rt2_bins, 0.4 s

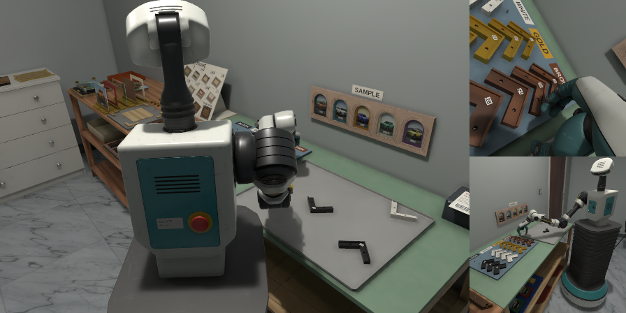R 659 -289 62, 4 -2 -100, 97 -24 4, 40, tips 15 19 125, 23 74 125, 6 75 125, -10 40 66, -21 39 60. Base. Camera -624 -136 754, 88 4 -47, 1 -100 -6

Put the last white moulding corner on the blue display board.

0 128 129 128 128 128 128 147 128 128 128 128 128 128 128 128 128 128 128 128 128 128 128 124 124 127
